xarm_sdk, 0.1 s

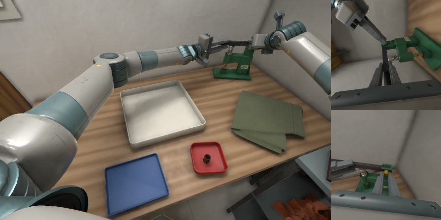R 985 -90 189, 81 23 -54, 27 -96 -1, 16. L 969 43 193, 78 -63 -1, 0 1 -100, 21. Base. Head 22 47. Camera 130 30 539, 63 26 -73, 38 -93 0
right.set_servo_cartesian([985.2, -90.5, 189.3, -179.4, -57.2, 15.1])
right.set_gripper_position(103)
left.set_servo_cartesian([969.0, 42.9, 192.9, -90.4, 0.1, -129.0])
left.set_gripper_position(136)
base.move(0.0, 0.0, 0.0)
head.move(22.3, 47.0)

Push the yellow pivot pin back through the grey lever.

right.set_servo_cartesian([987.1, -91.4, 188.9, -179.5, -57.5, 15.0])
right.set_gripper_position(0)
left.set_servo_cartesian([969.5, 42.7, 192.9, -89.9, -0.1, -129.2])
left.set_gripper_position(2)
